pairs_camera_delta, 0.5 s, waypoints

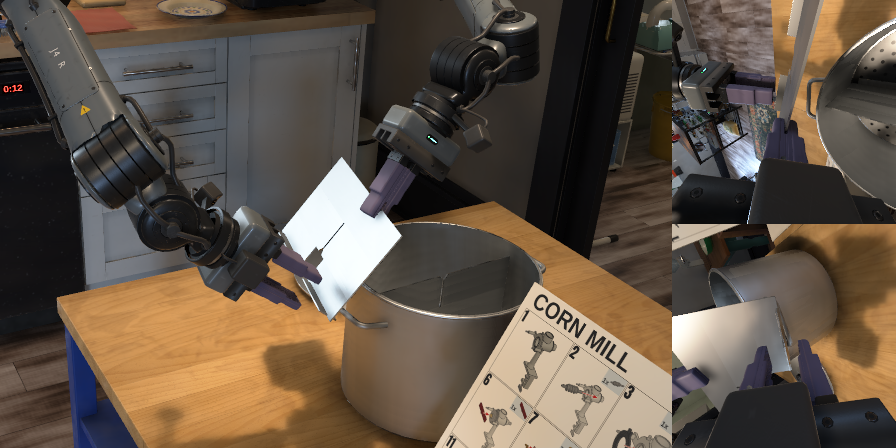R -45 75 1152, 70 42 58, -62 76 20, 31. L 49 -19 1168, -54 84 -2, 73 48 49, 1. Base. Camera 805, 6 -89 -45

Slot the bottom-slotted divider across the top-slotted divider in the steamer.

R: position x=-4 y=-46 z=+27 rotation rx=-0.3 ry=+1.6 rz=+8.5 grip=+31 | L: position x=+18 y=-17 z=-13 rotation rx=+3.2 ry=+0.2 rz=-7.2 grip=-1 | base forward=+0 left=+0 turn_left=+0.0
